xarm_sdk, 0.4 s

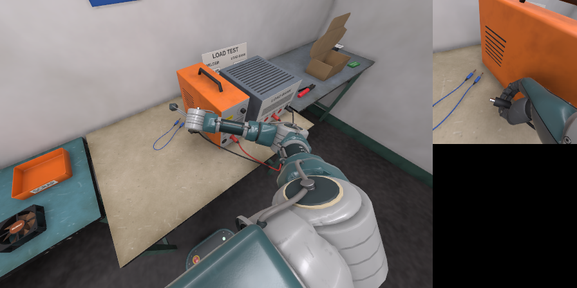R 581 -195 118, 24 30 -92, 57 -81 -12, 16, tips 15 39 123, 23 69 125, 6 71 125, -10 43 56, -22 42 51. Base. Head -32 55. Camera 115 -43 679, 49 -31 -82, -53 -85 0
arm.set_servo_cartesian([580.9, -194.9, 118.0, -172.8, -21.5, 32.3])
arm.set_gripper_position(139)
arm.move_thumb(15.1, 39.5, 123.3)
arm.move_index(23.4, 69.0, 125.0)
arm.move_middle(5.6, 71.4, 124.5)
arm.move_ring(-10.0, 43.0, 56.3)
arm.move_little(-21.8, 42.0, 51.0)
base.move(0.0, 0.0, 0.0)
head.move(-32.2, 54.7)

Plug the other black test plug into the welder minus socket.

arm.set_servo_cartesian([485.3, -202.2, 130.5, -164.5, -19.5, 25.7])
arm.set_gripper_position(9)
arm.move_thumb(17.5, 62.3, 112.8)
arm.move_index(21.8, 54.6, 121.1)
arm.move_middle(5.4, 58.6, 120.0)
arm.move_ring(-10.1, 43.2, 56.2)
arm.move_little(-21.5, 42.0, 50.9)
base.move(0.1, 0.0, 0.0)
